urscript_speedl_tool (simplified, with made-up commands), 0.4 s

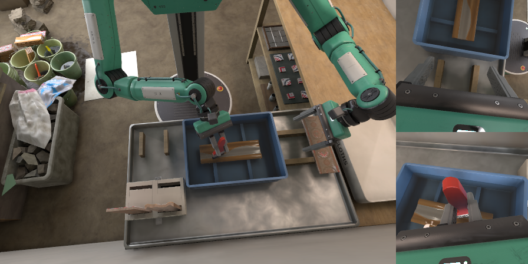R 62 656 217, 32 66 -68, -90 0 -43, 19. L 328 634 265, -56 83 -5, -8 0 100, 100. Base. Camera 1570, -3 92 40, 100 3 0

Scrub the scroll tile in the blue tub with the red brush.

right: speedl(in_tool([-0.003, -0.044, -0.004, 0.00, 0.00, 0.00]), a=5)
right: rq_move(255)
left: speedl(in_tool([0.003, 0.000, 0.000, 0.00, 0.00, 0.00]), a=5)
left: rq_move(24)
set_base([0.000, 0.000, 0.000])
